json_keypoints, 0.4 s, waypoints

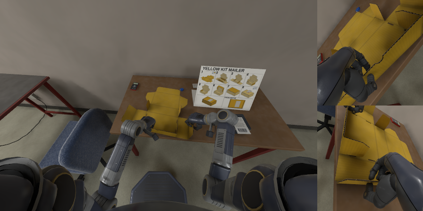R 420 -208 48, 0 3 -100, 61 79 3, 1, tips 16 32 106, 21 49 101, 6 46 72, -10 41 60, -21 40 55. L 405 48 45, 1 0 -100, -89 46 -1, 0, tips 19 -37 105, 20 -53 106, 6 -45 63, -10 -43 56, -22 -42 51. Base. Head 0 52. Camera 106 -1 665, 62 0 -78, 0 -100 0
{"right": {"points": [419.1, -211.3, 168.2, 413.2, -215.9, 48.0, 425.9, -199.2, 48.5], "thumb": [15.9, 31.9, 106.4], "index": [20.6, 49.4, 100.7], "middle": [6.0, 46.5, 71.6], "ring": [-9.8, 40.5, 60.1], "little": [-20.9, 40.1, 54.5]}, "left": {"points": [403.3, 48.4, 165.4, 395.9, 52.6, 45.3, 413.6, 43.4, 45.5], "thumb": [18.9, -36.8, 104.6], "index": [19.5, -52.6, 106.2], "middle": [6.2, -44.7, 62.9], "ring": [-10.2, -42.8, 55.5], "little": [-22.1, -42.0, 50.9]}, "base": [0.0, 0.0, 0.000], "head": [-0.001, 0.899]}

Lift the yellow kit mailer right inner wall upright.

{"right": {"points": [420.4, -210.1, 167.9, 414.9, -213.5, 47.6, 427.1, -197.7, 48.3], "thumb": [19.7, 52.5, 94.1], "index": [21.5, 39.9, 97.2], "middle": [6.0, 47.1, 66.6], "ring": [-9.8, 41.5, 57.1], "little": [-21.4, 41.1, 51.2]}, "left": {"points": [403.4, 46.9, 159.0, 394.8, 51.6, 39.0, 412.5, 42.2, 39.0], "thumb": [18.9, -53.8, 94.6], "index": [23.0, -36.2, 94.4], "middle": [6.2, -44.8, 62.9], "ring": [-10.5, -42.2, 56.0], "little": [-21.5, -41.5, 51.0]}, "base": [-0.1, 0.0, 0.000]}
